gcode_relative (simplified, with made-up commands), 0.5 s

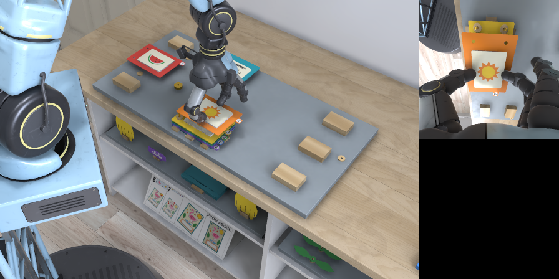R 475 152 96, -1 -1 -100, 85 53 -2, 52, tips 0 -39 164, 30 95 176, 0 36 166, -30 95 176. Camera 183 -741 973, 21 66 -72, 95 -31 0

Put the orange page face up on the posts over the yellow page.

G91 G1 X-5.9 Y11.9 Z-2.6 A0.0 B0.0 C0.0 S36.5
M100 (middle) 0.0 0.9 0.4
M100 (ring) 0.0 -1.3 0.0
